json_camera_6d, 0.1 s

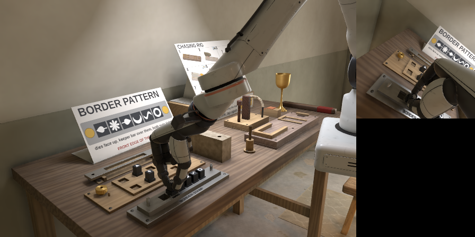R -17 155 731, 2 95 30, -71 -20 68, 3, tips 21 49 176, 22 82 178, 10 64 89, -14 60 80, -31 59 72. Base. Camera 413, -3 -96 -29
{"arm": {"position": [-0.017, 0.155, 0.731], "rotation": [-0.707, 0.224, -0.671, -0.707, -0.202, 0.678], "gripper": 0.003, "thumb": [0.021, 0.049, 0.176], "index": [0.022, 0.082, 0.178], "middle": [0.010, 0.064, 0.089], "ring": [-0.014, 0.060, 0.080], "little": [-0.031, 0.059, 0.072]}, "base": [0.000, 0.000, 0.000]}

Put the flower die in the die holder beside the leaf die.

{"arm": {"position": [-0.016, 0.160, 0.733], "rotation": [-0.707, 0.223, -0.671, -0.707, -0.202, 0.678], "gripper": 0.000, "thumb": [0.023, 0.063, 0.172], "index": [0.025, 0.069, 0.173], "middle": [0.010, 0.064, 0.089], "ring": [-0.014, 0.060, 0.080], "little": [-0.030, 0.059, 0.072]}, "base": [0.000, 0.000, 0.000]}
